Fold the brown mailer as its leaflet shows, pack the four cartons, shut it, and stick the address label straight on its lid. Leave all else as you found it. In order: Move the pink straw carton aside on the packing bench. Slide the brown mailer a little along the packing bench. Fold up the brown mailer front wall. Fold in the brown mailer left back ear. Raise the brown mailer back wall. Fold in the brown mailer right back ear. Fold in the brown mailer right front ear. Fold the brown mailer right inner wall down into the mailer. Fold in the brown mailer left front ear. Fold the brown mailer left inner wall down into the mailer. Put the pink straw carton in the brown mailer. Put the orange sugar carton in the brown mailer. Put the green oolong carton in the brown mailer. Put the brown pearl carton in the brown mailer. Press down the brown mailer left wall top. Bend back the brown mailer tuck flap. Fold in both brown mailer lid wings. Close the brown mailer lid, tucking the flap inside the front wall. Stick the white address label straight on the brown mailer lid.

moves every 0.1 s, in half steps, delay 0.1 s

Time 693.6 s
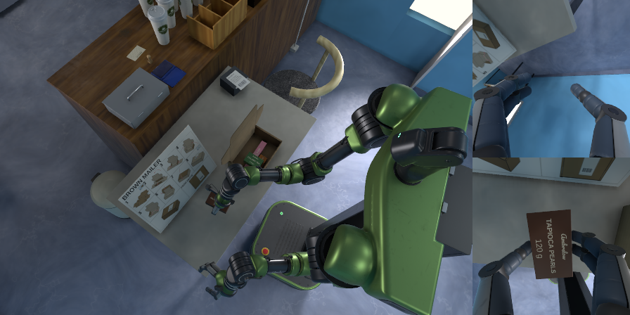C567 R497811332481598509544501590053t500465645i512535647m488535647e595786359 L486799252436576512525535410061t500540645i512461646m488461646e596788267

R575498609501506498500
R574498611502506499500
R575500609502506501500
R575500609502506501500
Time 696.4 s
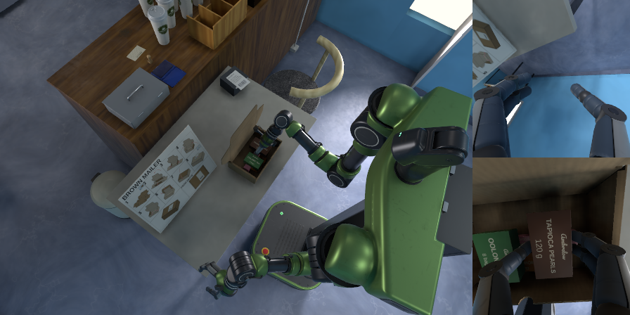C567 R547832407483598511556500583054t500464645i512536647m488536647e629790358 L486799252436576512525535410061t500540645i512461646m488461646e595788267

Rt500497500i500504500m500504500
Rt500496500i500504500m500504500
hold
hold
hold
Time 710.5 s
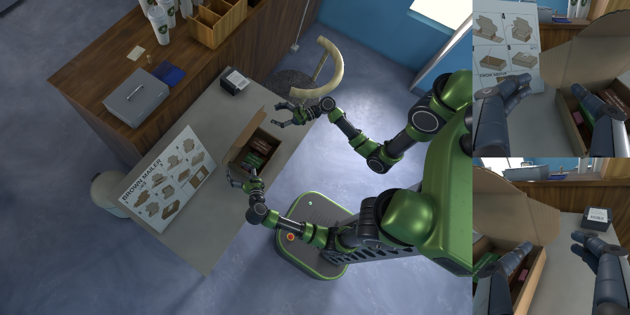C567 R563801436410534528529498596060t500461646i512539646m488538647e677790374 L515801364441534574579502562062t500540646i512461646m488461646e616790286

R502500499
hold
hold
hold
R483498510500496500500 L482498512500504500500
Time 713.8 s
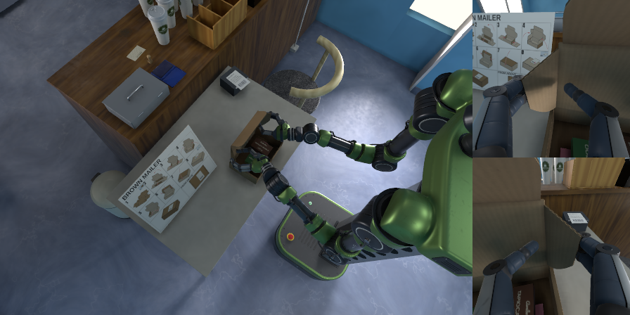C567 R548802428432526569569491572040t500471645i512529647m488529647e680790376 L515802380412526539543510590039t500529646i512472647m488472647e617790281

R506494485484486481500t500511497i500489497m500489497 L516494500489514478500t500488496i500510497m500510497
R504492486482486481500t500514496i500488497m500487497 L516494500490514477500t500486496i500512497m500512497
R503492490482488483500t500508498i500492498m500490498 L512494501492512477500t500492498i500508498m500510498
R500492492481490487500t500505498i500494498m500492498 L508492500494510478500t500496498m500508498
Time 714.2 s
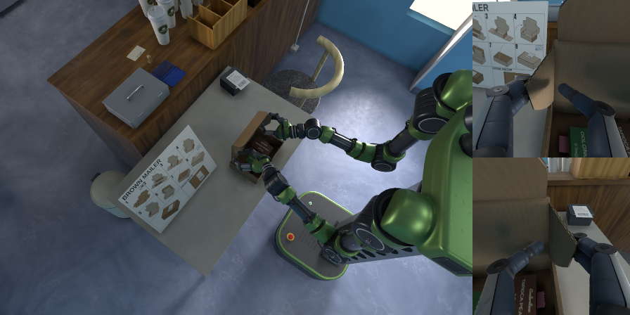C567 R549801426430538561563490577023t500482642i512522645m488523645e679790376 L518801380418538544550509586022t500517642i512479645m488477645e617790282

R501492496480494489500t500501500i500497499m500496499 L502490501495508478500t500501500i500503499m500504499
R500490500482496491500t500501500i500496499m500496499 L500490500497504479500t500499500i500503499m500504499
R499490502482496491500t500499501i500498500m500497499 L498490499499502481500t500501501i500502499m500503499
R501490504484498492500t500501500i500497500m500496499 L498490499498502483500t500499500i500503499m500504499
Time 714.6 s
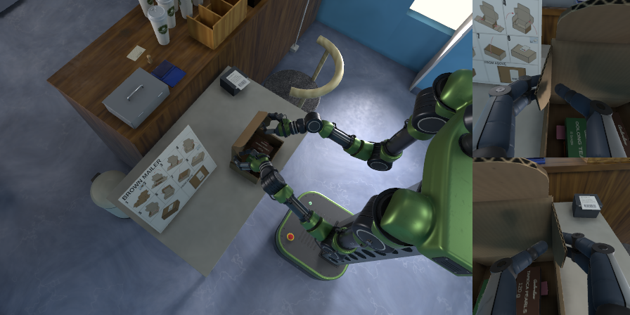C567 R549801425431549553558495581015t500486641i512518644m488519645e676791377 L518800380426549546556505583015t500514641i512482644m488481645e614790285

R502492501486498492500t500499500i500498500m500497499 L501492498498504485500t500501500i500501500m500503499
R502494499489498495500t500501499i500498499 L502494499497504487500t500499500i500502500m500504499
R503498495493496496500t500499500 L506498500t500501500i500501500m500502499
R504500493t500502499i500497499m500496498 L510500501499502496500t500498499i500503499m500504498
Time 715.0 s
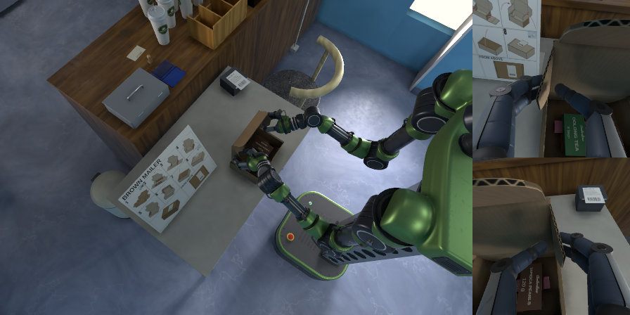C567 R549800426433557547557499582015t500486641i512517644m488519645e672791379 L518800380432557547557501582015t500514641i512483644m488481645e611791287

R504500493499498498500m500495498 L508500500499502498500m500505498
Rt500507498i500491498m500490497 L506500500t500492498i500509498m500511497
Rm500490498
Rt500506499m500491498 Lm500510498
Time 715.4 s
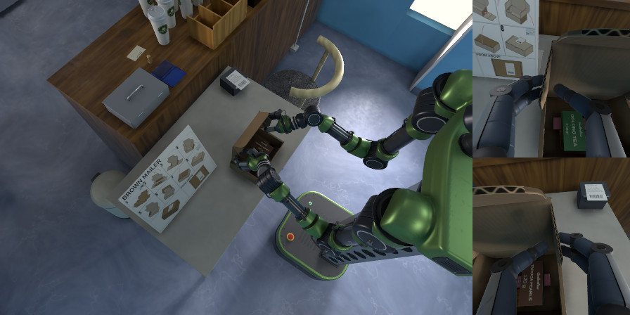C567 R549800425433559545556500583011t500488640i512516644m488517644e672791379 L519800380434559547558500581011t500511640i512484644m488483644e610791288

Rt500504500i500493499m500493499 Lt500496499i500507498m500508498
R501498496t500504500i500493499m500493499 Lt500496500i500507499m500507499
Ri500493499 L504498499
Rt500505499i500492498m500492498 Lt500495499i500508498m500507498
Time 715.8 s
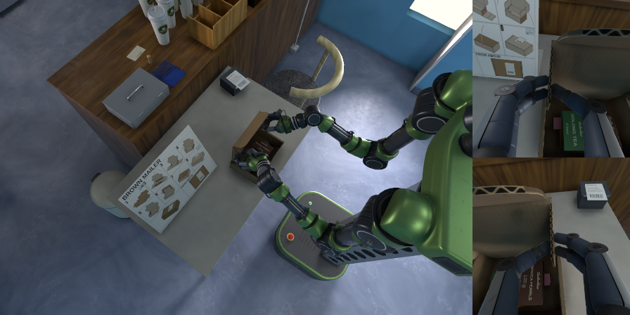C567 R549800425433559545556500583000t500494640i512511644m488511644e672791379 L519800380434559547558500581000t500506640i512489644m488489644e610791288

Rt500506498i500491497 Lt500494498i500509497m500508497
Ri500490497m500492497 Li500510497m500509497
Rt500507498m500491497
Rt500507497 Lt500494498m500509497
Ri500489496 Lt500493497i500510496m500509497
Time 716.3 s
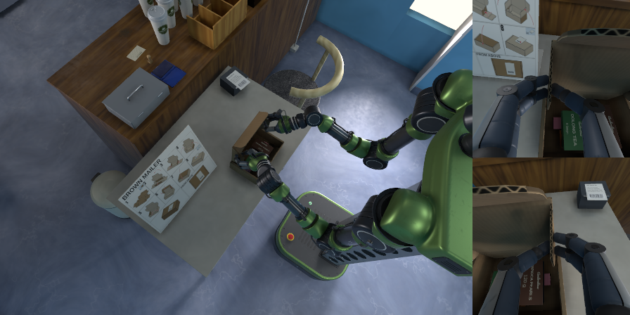C567 R549800425433559545556500583000t500494641i512511645m488510645e672791379 L519800380434559547558500581000t500505641i512489645m488490645e610791288

Rt500508496m500490496 Lt500492497
Li500511496m500510496
hold
Lt500492496
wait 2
R518506488504498507500 L521508491506500508500
R535516478509498515500 L538516481511500513500
R548526469514498524500 L551526472517500523500
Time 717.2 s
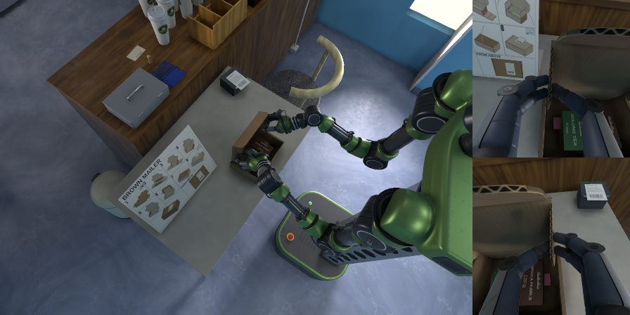C567 R550800425433558545556500583000t500494641i512510645m488509645e673791379 L519800380434558547558500581000t500505642i512490645m488490645e611791287

R550532466519498530500 L554532469521500528500
R546540467524498535500 L549542470524500535500
R541548472527500540500 L545550473527500538500
R537554477527500540500 L536554474527500538500
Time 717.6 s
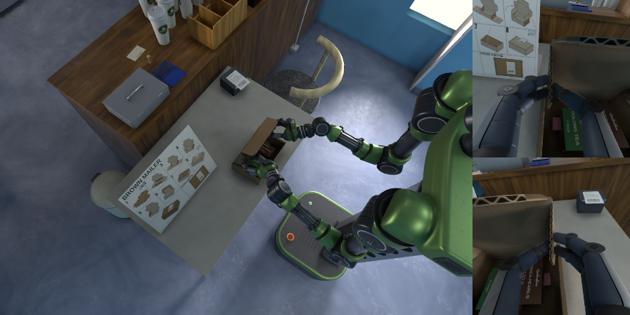C567 R557804420424542549555501584000t500494641i512510645m488509645e688789372 L527804376426541553558500581000t500505642i512489645m488490645e624789276

R534558482525500538500 L531558475526500536500
R529562485524500533500 L525562478522500535500
R526566488522502533500 L522566481522500533500
R520554495516502525500 L514554485516498525500
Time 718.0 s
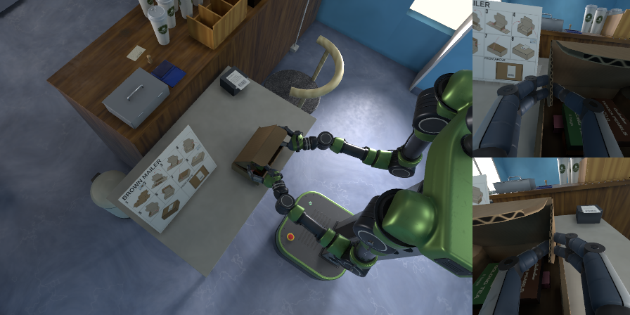C567 R563812416417515553554501584000t500494641i512510645m488509645e696787369 L533812372420515558559500581000t500505642i512490645m488490645e631787270

R513534499 L507534489
hold
hold
L500504500500500500500
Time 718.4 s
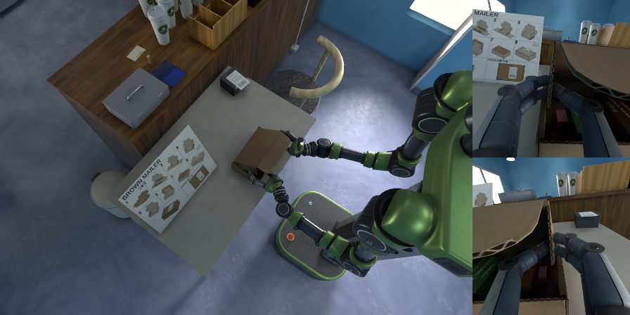C567 R565818415416502555555501584000t500494641i512509645m488509645e696787369 L535818370419501558558500581000t500505642i512490645m488490645e631787270

hold
hold
Li500509497m500510496
Rt500510495i500489496m500489495 Lt500496499i500504499m500504499
Rm500488495 Lt500501500i500499500m500499500
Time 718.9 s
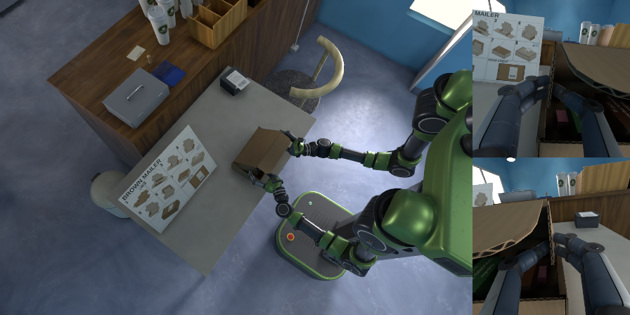C567 R565818415416502555555501584000t500494641i512509645m488509645e696787369 L535818370418501558558500582000t500505642i512490645m488489646e631787270

L502504501t500502500i500498500m500498500
Lt500503500i500497500m500497500
Lt500504500i500497500m500497500
Lt500509502i500493500m500494500
Lt500510502
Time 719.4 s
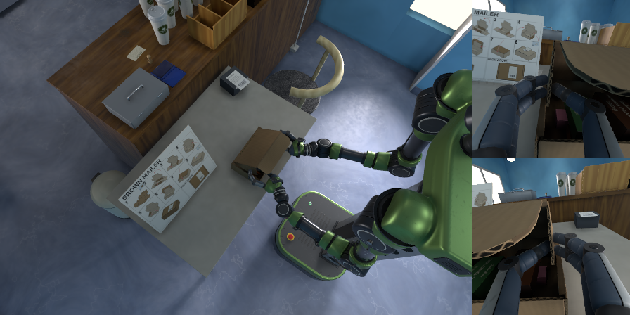C567 R565818415416502555555501584000t500494641i512509645m488509645e696787369 L535819370419501558558500581005t500508642i512487645m488486646e630787270

Lt500509503i500495501
Lt500506502m500497500
hold
hold
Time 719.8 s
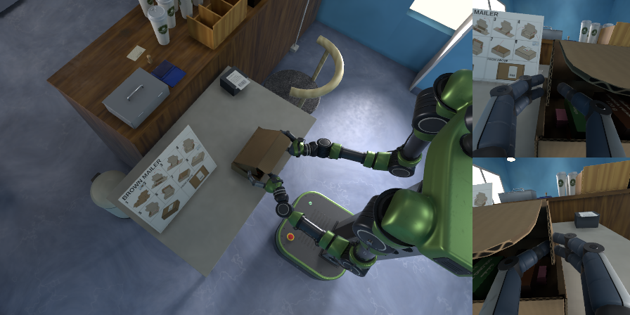C567 R565818415416502555555501584000t500494641i512509645m488509646e696787369 L535819370419502558558500581021t500519645i512481646m488481646e630787270

Lt500501500
L524498481t500501500
L553494456t500502500i500499500
L573492437501502504500t500501500
L572488430501506511500t500502500i500498500m500498500
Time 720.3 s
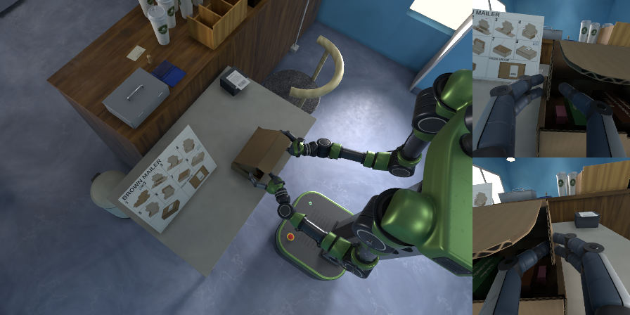C567 R565818415416502555555501584000t500494641i512509645m488509646e696787369 L538819367419502558558500581024t500521645i512480646m488480646e633786267

L531488438503510528500t500503500i500497500m500497500
L479486447504516547500t500501500i500499500m500498500
L435486456504520563500t500504500i500495500m500495500
L413486460504524571500t500501500i500498500m500499500
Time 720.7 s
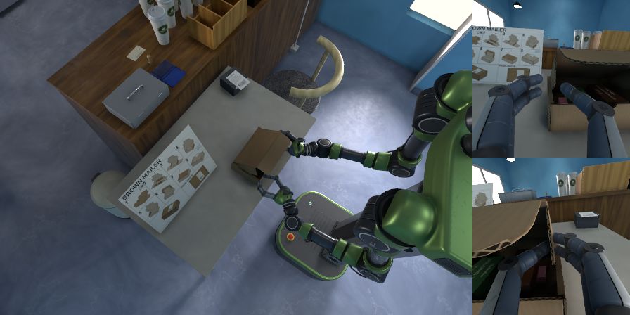C567 R565818415416502555555501584000t500494642i512509645m488509646e696787369 L545816356422490562562507578028t500523645i512478646m488478646e643783267

L407492469497526574500t500506500i500494500m500494500
L407500484487528573500t500502500i500499500m500499500
L411508501477526572500t500507500i500493500m500493500
L415516517469526570500t500502500i500499500m500499500
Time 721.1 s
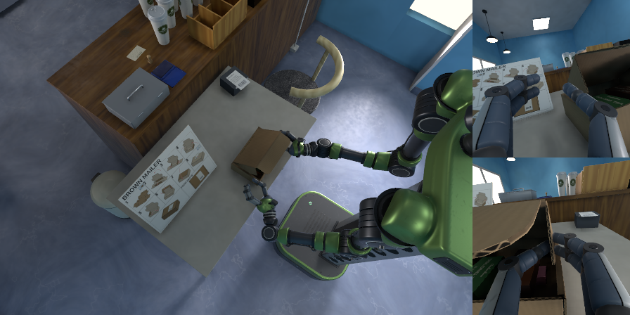C567 R565818415416502555555501584000t500494642i512509645m488509646e696787369 L531814351444461573564536568037t500528645i512474647m488474646e626789284

L417520525465524569500t500507500i500493500m500493500
L420522528463524569500t500501500i500499500m500499500
L428520539463526571500t500507500i500493500m500493500
L440514554464528571500t500501500i500499500m500499500
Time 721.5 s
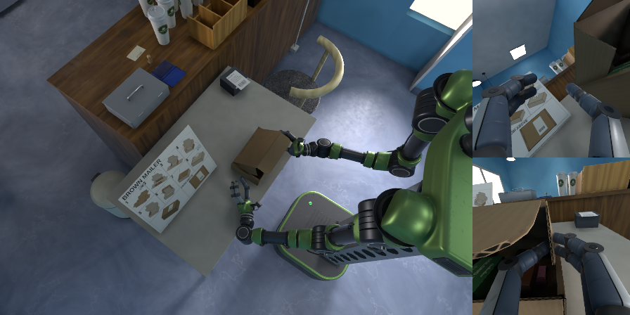C567 R565818415416502555555500584000t500494642i512509645m488509646e696787369 L517817355473458587550571549046t500533645i512469647m488469646e600790288

L454510573466530572500t500507500i500492500m500492500
L463506585469530570500t500501500i500499500m500499500
L473502592471532571500t500507500i500492500m500492500
L479500594471532571500t500501500i500499500m500499500
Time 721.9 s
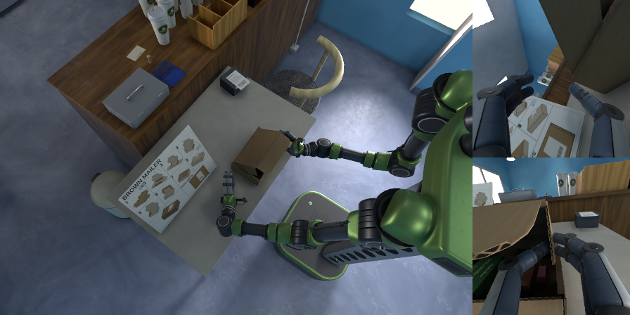C567 R565818415416502555555500584000t500494642i512509645m488509646e696787369 L508820366505472596520594527056t500537645i512464647m488464646e580785293

L499498591473536569500t500506500i500493500m500493500
L525496585476540566500t500501500i500499500m500499500
Rt500511495i500491497m500487494 L551494580479546565500t500506500i500494500m500494500
L566492578479548563500t500501500i500499500m500499500
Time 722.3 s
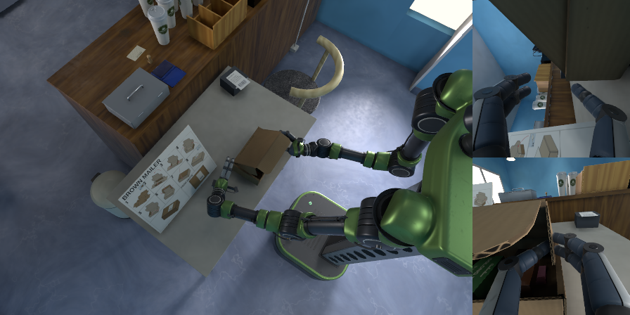C567 R565818415416502555555500584000t500494642i512509645m488509646e696787369 L508821382533495594483598512064t500541646i512460647m488460646e570780301

L566494569479550556500t500504500i500495500m500495500
Rm500488494 L561496558477552548500t500503500i500497500m500497500
Rt500505498i500496499m500494498 L551500542472552534500
Rt500499500i500501500m500501500 L540506527470552521500
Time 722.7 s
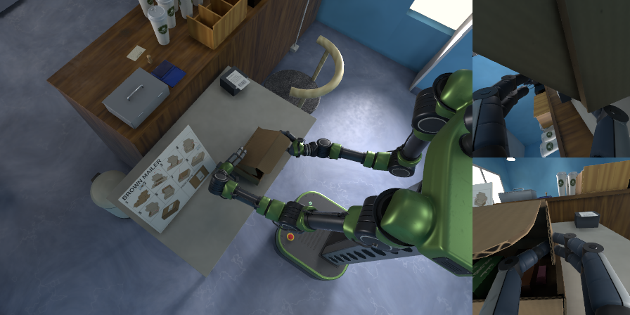C567 R565818415416502555555500584000t500494642i512509645m488509646e696787369 L519821394557522580453588509072t500545646i512456647m488456647e571779308

Rt500498500i500502500m500502500 L527508514473542509500
Rt500497500i500503500m500503500
R520498487t500497500i500504500m500504500
R552494466502500501500t500495501
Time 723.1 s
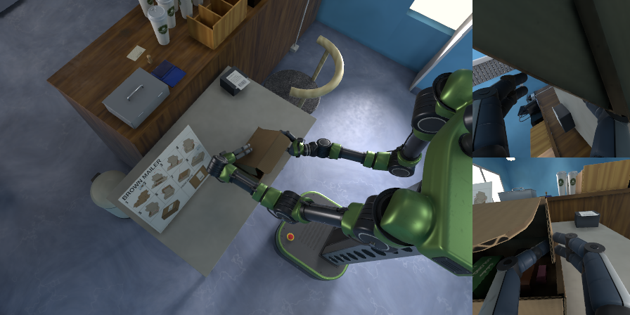C567 R565819415416502555555501584002t500492642i512511645m488512646e696787369 L524822397572538558447585509074t500546646i512455647m488455646e566773316

R578488446505496495500t500492502i500507501m500507501
R587480438511490490500i500503501m500503501
R576470440517478482500t500491502i500507501m500506500
R562462444526468474500t500493502m500505500
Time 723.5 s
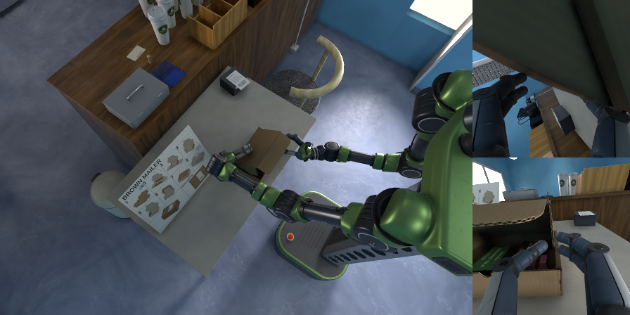C567 R576817408415503553553497585015t500485644i512516646m488517647e708783366 L525822397572538558448585509075t500547646i512455647m488455646e566773317

R551458449530462465500t500494501i500505500 Lt500499500
R545454448536458458500t500496501i500504500m500504500
R535448445541454453500t500496500i500504500m500504500
R507436444548454453500t500496500i500504500m500504500
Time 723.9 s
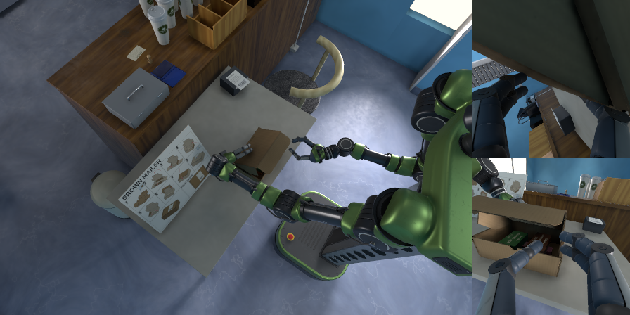C567 R585810398407512535532475591027t500477645i512522646m488522647e716777356 L525822397572538558448585509074t500546646i512454647m488455646e565773317

R473428447551458456500t500496500i500504500m500504500 Li500501500
R443420452553462458500t500496500i500504500m500504500
R427422456554468461500t500496500i500504500m500504500
R411436462553480462500
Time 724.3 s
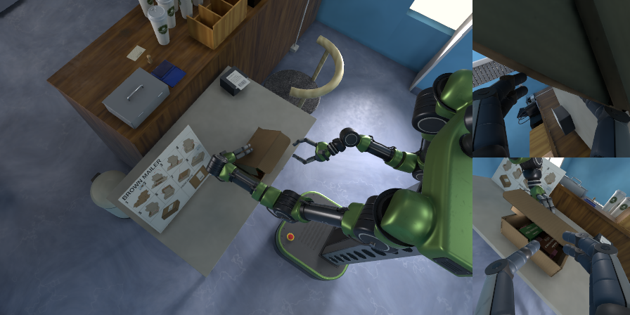C567 R582799388406530517497445584036t500473645i512526647m488526647e714780363 L525822397572538558448585509074t500546646i512454647m488455646e565773317

R397454466555490463500t500497500i500503500m500503500 Li500502500
R386466468555498465500
R388472470552502466500
R421480479537504477500t500499500
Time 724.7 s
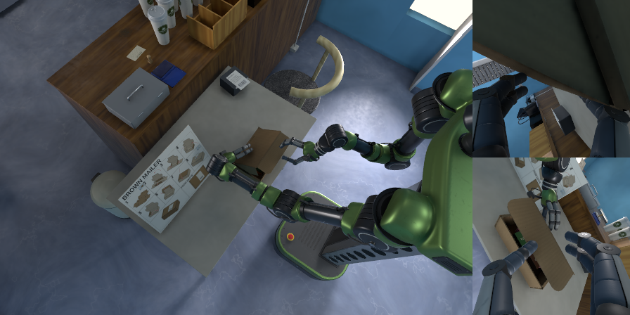C567 R566791382413545520475425561043t500469645i512530647m488530647e687789378 L525822397572538558448585509074t500546646i512454647m488455646e565773317

L502498499
R493496496
hold
hold
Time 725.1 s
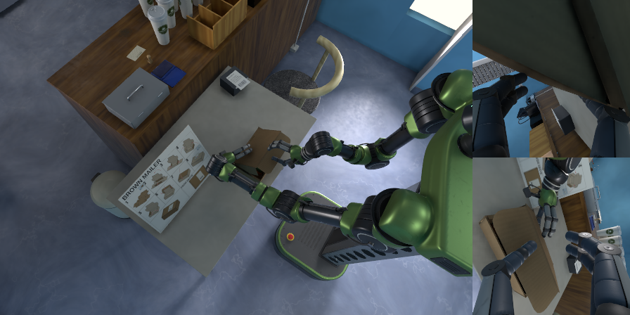C567 R555788380418550530468419548044t500468645i512530647m488530647e669790378 L525822397572538558448585509074t500546646i512455647m488455646e566773317

hold
hold
R502500501
hold
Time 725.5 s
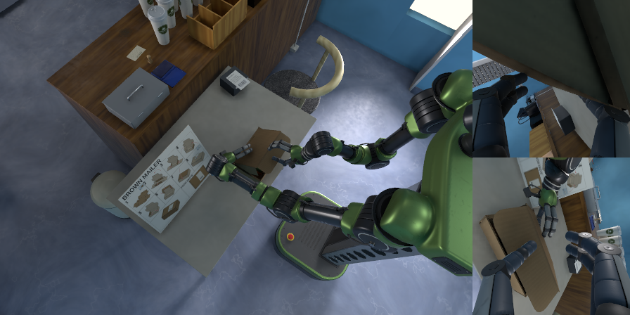C567 R555788380418550529468419548044t500468645i512530647m488530647e669790378 L525822397572538558448585509074t500546646i512455647m488455646e566773317

hold
R499514498513498491500
R492530498524496481500i500501500m500501500 L504498499
R491544495527492478500 Li500500499
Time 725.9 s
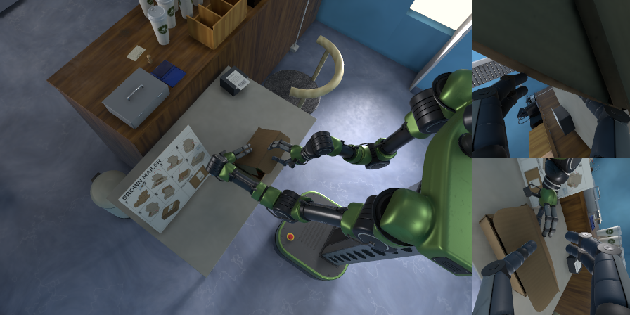C567 R555789380419550530467418547044t500468645i512530647m488530647e669790378 L525822397572538558448585509073t500546646i512455647m488455646e566773317

R490546497522492479500 L504500499
R492548498515492481500 L504500499498504501500
R491548502508494484500t500498500 L504500499497506503500
R493550504504496486500 L504500501496510507500i500499501
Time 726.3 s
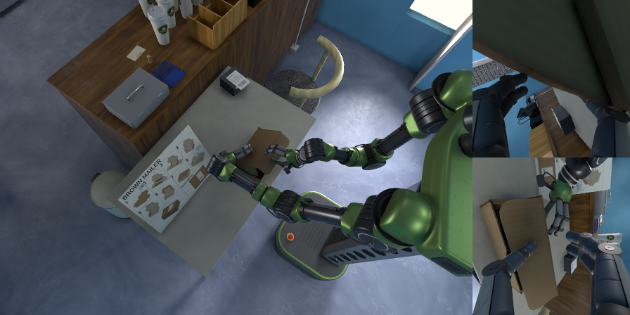C567 R554797379424556534455418534044t500470645i512531647m488531647e664790377 L525822397572539557448585509073t500546646i512456646m488455646e566773317

R492550506499498487500t500497501 L504502501495514509500
R492550506497502487500t500496501 L506504500494518513500
R492548508495504488500t500497501i500499500m500499500 L506506500492522514500t500501500m500499500
R492548506493506488500 L506508500492524516500
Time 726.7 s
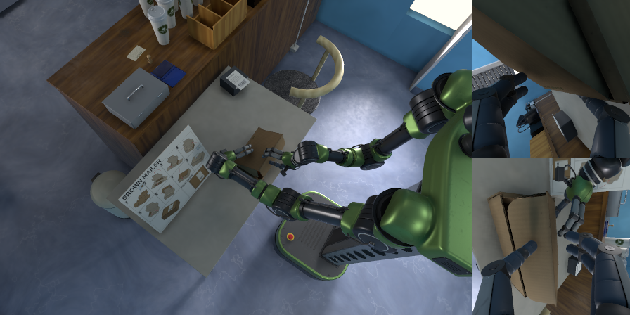C567 R552805380428562533447421532045t500469645i512531647m488531647e662790377 L525823397574544551444582511074t500546646i512454647m488455646e565772319

R496550507489506487500 L506508500492524516500
R499550504487508488500t500505499i500497499m500497499 L508510500493524519500
R501546502484508490500t500507499i500496499m500496499 L509510498493520517500
R501532502489508495500 L507508498496514514500
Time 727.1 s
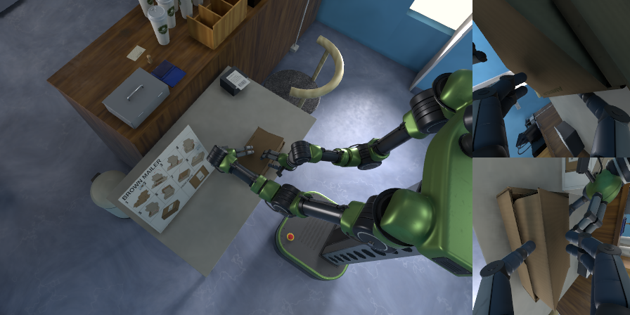C567 R552814380435569531442428539046t500467645i512530647m488530646e660790377 L526825397576553538438577516075t500547645i512454647m488455646e564770322

hold
R499504502498502499500t500498501i500502501m500502501
Ri500503501
R497500503
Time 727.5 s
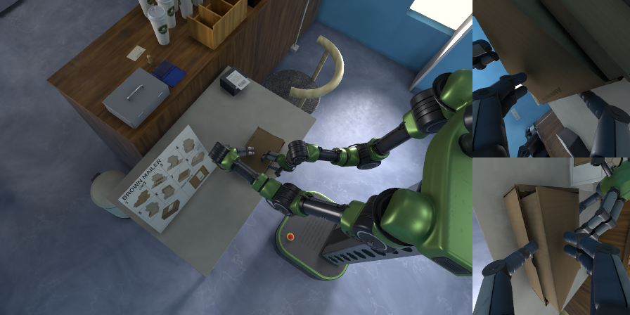C567 R553818380438573530441432544039t500471645i512527646m488527646e659789377 L526826396574559533434573519076t500547645i512454647m488455646e565770323

R500500500t500497501i500502500m500502500 Lt500499500
R511496490501498496500m500502500
R522496479498496491500t500495501i500503500m500503500
R526506474493500488500
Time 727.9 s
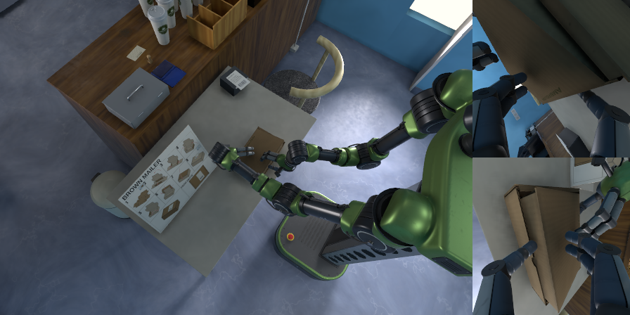C567 R553818380439574530440433544043t500469645i512530647m488530647e659789377 L526826396574559532434573519076t500547645i512454647m488455646e565770323

R523522475487508488500m500502500
R515536481481516487500t500499500i500502500
R507546487479518486500t500501500i500501500m500501500 L504498499
R504554493483514487500
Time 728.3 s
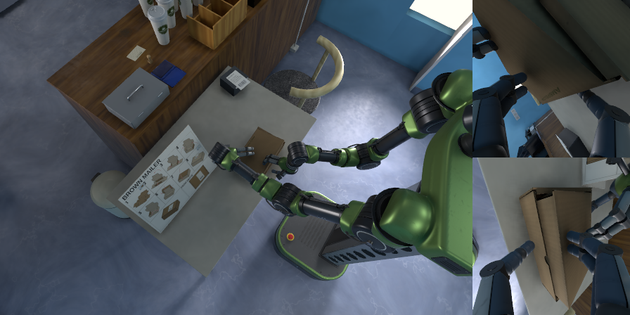C567 R556821376446580527437440550051t500465646i512532647m488534647e659789377 L527826396574558532434573519075t500547645i512454647m488455646e565770322

R501554496488508491500 Lt500498500
R502538499
Rm500496500
Lt500498501
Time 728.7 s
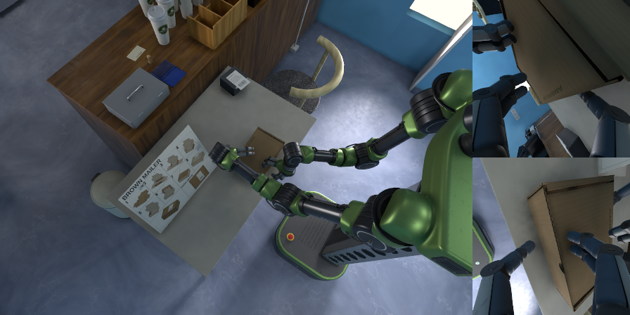C567 R557828375452584524438448558052t500466646i512533647m488538646e657789377 L527826396574558533434573519076t500548645i512454647m488455646e565770322

Rm500491501 Lt500497501
Rm500490501 Lt500496501
R503510505498498499500t500501500i500499500m500497501 L500498500t500499500i500503500m500502500
R510486517510494511500t500506498i500496499m500495500 L487492503498492499500t500495500i500504500m500504500
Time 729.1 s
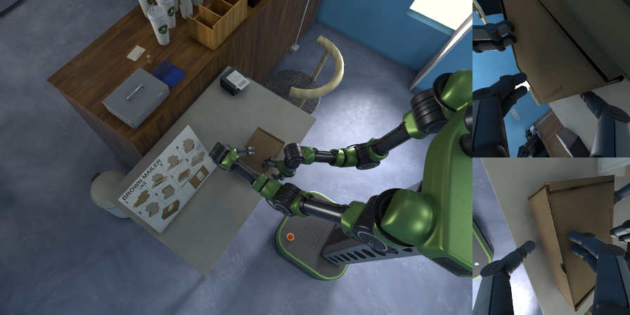C567 R557829374451584525438447558054t500466646i512535647m488539646e658789377 L527826396574559533434573519076t500548646i512455647m488455646e565770323

R521454530520488526500t500507498i500495499 L472482503496484499500t500494500i500504500m500505500
R529422539528484536500m500496500 L465470501496476499500t500494500i500504500m500505500
R530406541530484537500t500506499i500495500m500496500 L470462496496474499500t500493499i500506500m500506500
R517416552523492529500t500501502i500498501 L478458490496472499500t500498500i500503500m500503500
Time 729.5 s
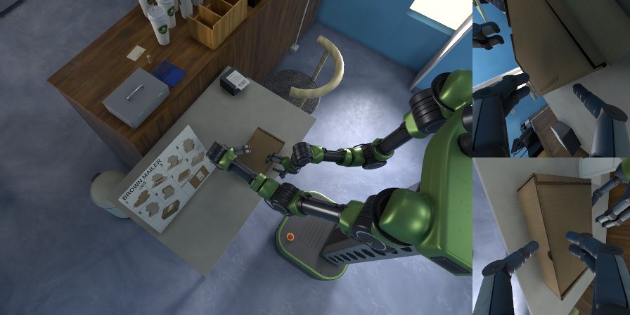C567 R560821380438572530444432547043t500472644i512530646m488535646e666790378 L522823397571559538433574511066t500542646i512459647m488460646e564770322

R498436568518500519500t500502502i500491501m500490501 L483458487496472499500t500497500i500503500m500503500
R484464593513506512500t500502501i500496500m500489500 L485462486497472497500t500490499i500507499m500508499
R475486611512508509500t500504500i500495500m500490500 L488464484497472497500t500495500i500505500m500505500
R473496623514508510500i500496500m500495500 L495470478497472497500t500495500i500505500m500505500
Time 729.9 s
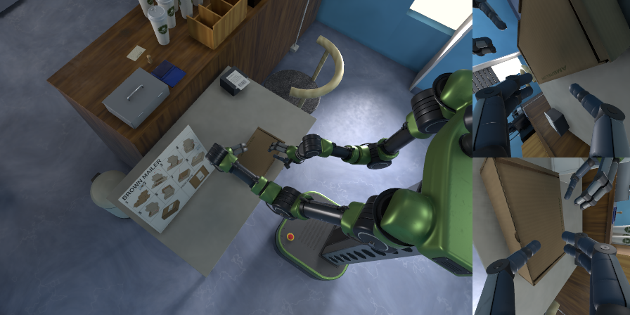C567 R559811392430561536452421539032t500475646i512524646m488525647e672791378 L518816395564559549433574498053t500535645i512465646m488466646e565772319

R475500626513510512500t500505498i500496499m500497499 L506476470499472498500t500496500i500504500m500503500
R477500626513510512500t500512496i500491498m500492498 L515484467499474498500t500489498i500508499m500508499
R477500626513510512500t500503500i500498500m500498500 L522490462499474498500t500495500i500505500m500504500
R475500626513510512500t500505499i500496499m500495499 L522494462499476498500t500497500i500504500m500504500
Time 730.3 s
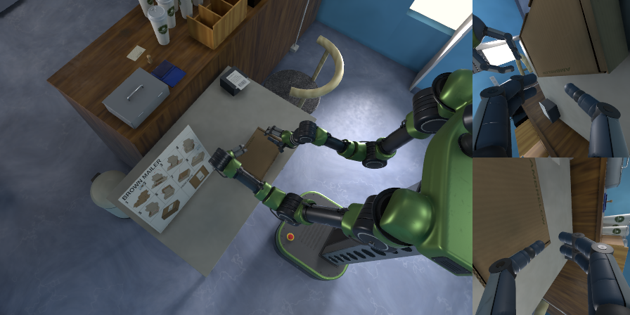C567 R554810414428554544459416535018t500483643i512518645m488519645e669790379 L519812390556559558435575486039t500528645i512471646m488471646e570776314

R472500627513510512500t500494502i500503501m500503501 L523496461499476498500t500498500i500502500m500502500
R473502625513510512500i500503501 L523496461499476498500t500490498i500507499m500507499
R472500627514510510500 L522494462499476498500t500500501i500501500m500501500
R475500626514510510500 L517496474t500495499i500505499m500505499
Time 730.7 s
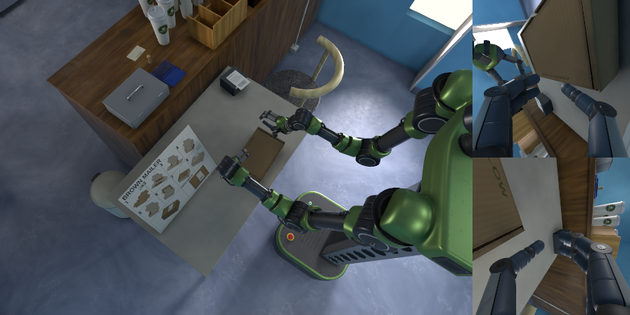C567 R549811437427545552467411530023t500480645i512520646m488520646e663790382 L522812384548559565439576476029t500522644i512476646m488476646e578782308

R475500626514510510500 L510496486501492498500t500503501i500501501m500501501
R475500626511510511500 Lt500496499i500503500m500502500
R472500627511510511500 Lt500502501i500500501m500500501
R472500627513510512500 L500500500500500500500
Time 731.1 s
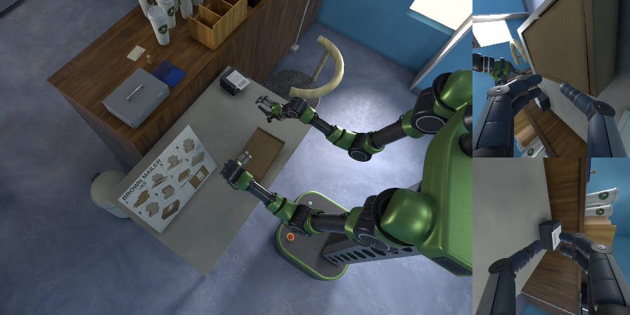C567 R545811459428536559474407525025t500479645i512521647m488521646e656788388 L524811382545559568441576473027t500521644i512478646m488478646e581784305

R473502623514508510500
R476510614512508509500
R480524600511508507500 L502498499
R486556569507506506500
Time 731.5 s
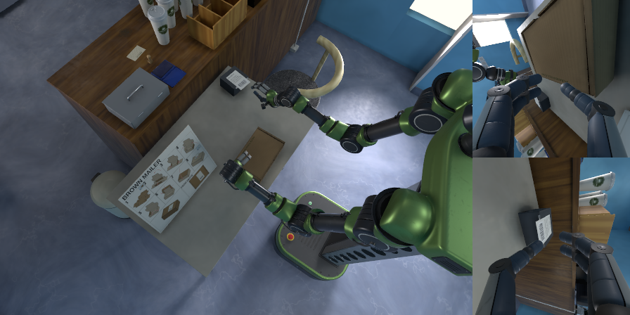C567 R540812480429527565480404519025t500479645i512521647m488521646e648785396 L523811382544559568441576472029t500523645i512477647m488477646e581784305

R492582537
R499572510
hold
hold
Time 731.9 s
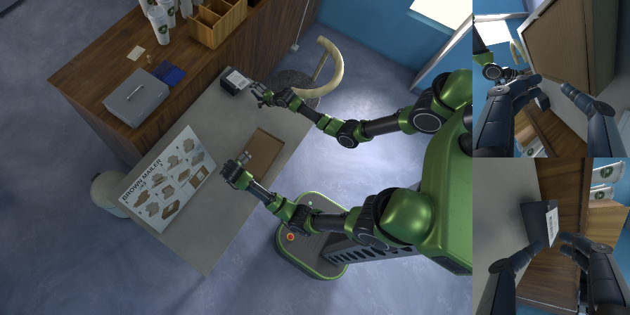C567 R539823488430524567483403517025t500478645i512521647m488521646e643783401 L523811382544559568441576472029t500524645i512477647m488477646e581784305

hold
R501500498
hold
hold
hold
